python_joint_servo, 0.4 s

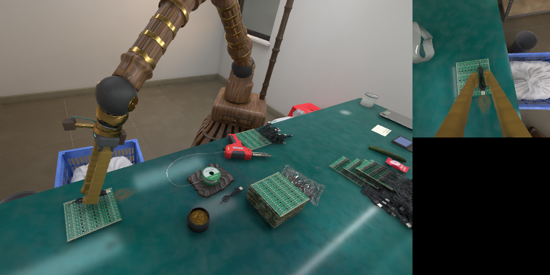R joints 15 47 80 -18 36 43, 1082 -346 55, 26 -25 -93, -71 -71 0, 19. Camera 1416 29 594, -80 -12 -59, -22 97 11
arm.servo_j([0.264, 0.817, 1.390, -0.307, 0.630, 0.745])
arm.gripper.move(0.019)

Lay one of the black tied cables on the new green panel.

arm.servo_j([0.263, 0.837, 1.392, -0.333, 0.610, 0.777])
arm.gripper.move(0.017)
